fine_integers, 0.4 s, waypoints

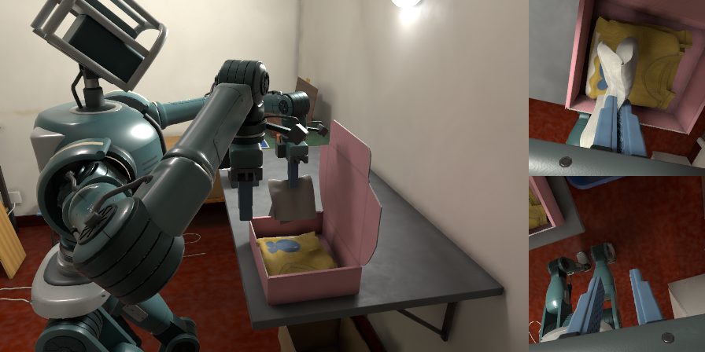R 294 -289 350, -1 0 -100, -10 -99 0, 30. L 477 57 226, 1 0 -100, 0 -100 0, 3. Base. Camera 202 -875 666, 19 90 -40, 98 -21 0
29351,-28908,35012,31336,-1593,-104,2958,47661,5656,22564,31371,-71,120,280,0,0,0

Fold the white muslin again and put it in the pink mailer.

29349,-28908,35014,31337,-1593,-105,2958,47690,3546,22164,31373,-93,134,465,-1,16,0
